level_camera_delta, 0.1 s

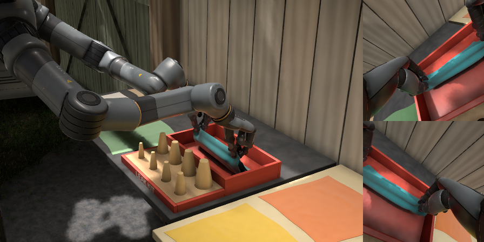R 160 637 1241, 1 100 1, 88 -1 47, 0, tips 16 37 125, 24 51 125, 6 51 124, -14 43 56. L 56 636 1405, -3 100 0, -86 -3 -51, 0, tips 17 -41 122, 24 -56 125, 6 -53 125, -14 -43 56. Base. Camera 722, 0 40 92, 100 0 0

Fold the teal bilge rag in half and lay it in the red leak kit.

R502496501t503524491i499488496m500491495r500500500 L502496501t501486494i499509496m500509496r500500500 B500500500
